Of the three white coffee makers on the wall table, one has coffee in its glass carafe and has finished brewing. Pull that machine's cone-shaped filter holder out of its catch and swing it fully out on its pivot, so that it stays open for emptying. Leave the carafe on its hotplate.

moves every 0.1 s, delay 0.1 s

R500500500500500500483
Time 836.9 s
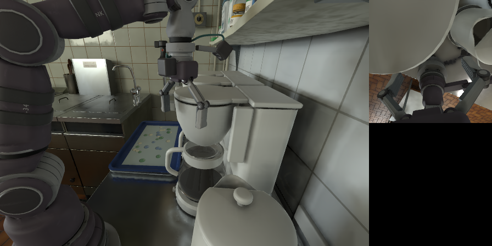C525 R500530319500600500564500423092e459497298

R498501501501501498500
R495502502503502495466
R491503505506503490500
R487504507509505485463
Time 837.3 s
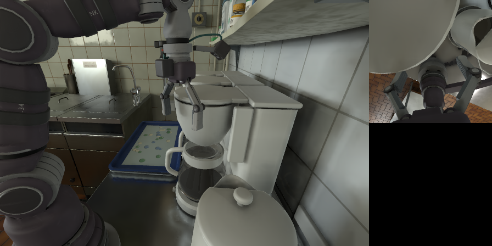C525 R499531319505600502563499422072e456496296

R485505508511506482500
R484505509512507481500
R483505510512507480500
R483505510512507480500
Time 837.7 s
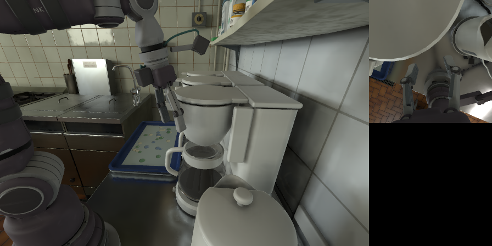C525 R494532322525596513557497418044e443495290

R483504510512507480500
R484503510511508481500
R484503510511508481500
R484502511511509481500
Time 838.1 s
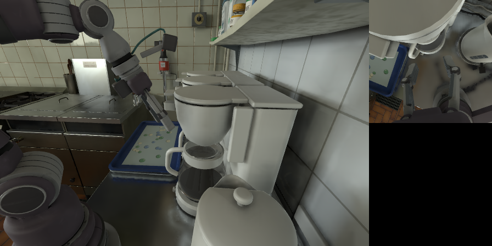C525 R489533325546586522549496413044e431499283

R484501512511509481500
R485499513511510481500
R485498514511511481500
R485497515511512482500
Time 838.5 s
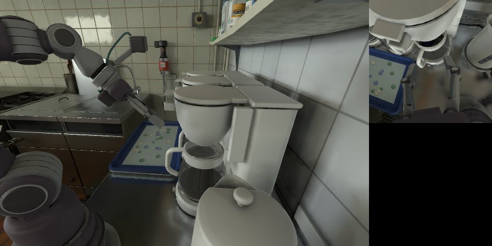C525 R484533329566571525538497408044e424503280

R486495517509514483500
R488493520508515486500
R491491522506517491500
R493491523503517497500
